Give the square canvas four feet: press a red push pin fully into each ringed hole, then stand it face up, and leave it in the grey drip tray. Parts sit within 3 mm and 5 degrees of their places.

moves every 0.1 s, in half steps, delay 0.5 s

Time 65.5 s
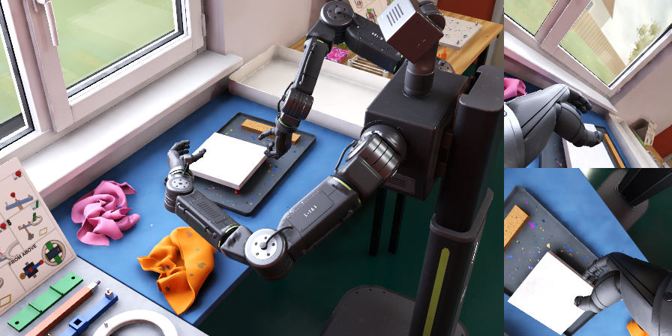C537 R508756625425550543544587475031t513517605i519561605m506561606r492534555l482533550e559684670 L460740600557509582582500443042t512488605i518434606m503433606r489432602l477431592e510741501

hold
hold
hold
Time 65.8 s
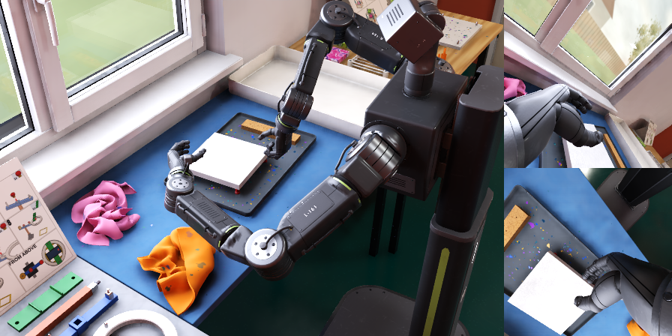C537 R508756625425550543544587475031t513517605i519561605m506561606r492534555l482533550e559684670 L460740600557509582582500443042t512488605i518434606m503433606r489432602l477431592e510741501

done
